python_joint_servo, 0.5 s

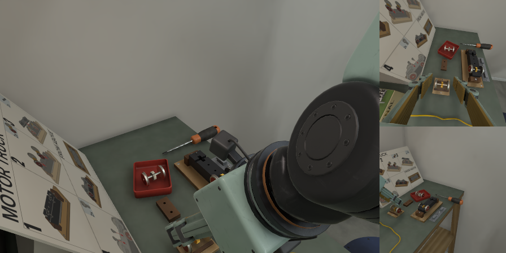R joints 8 50 104 115 -40 138, 792 -305 88, 0 -59 -81, -100 0 0, 72. Torso joints 217. Camera 976 -64 477, -48 -69 -54, -82 57 0
arm.servo_j([0.139, 0.874, 1.824, 2.015, -0.697, 2.414])
arm.gripper.move(0.072)
torso.move(0.217)

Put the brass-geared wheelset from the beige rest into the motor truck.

arm.servo_j([0.140, 0.893, 1.824, 1.999, -0.684, 2.438])
arm.gripper.move(0.069)
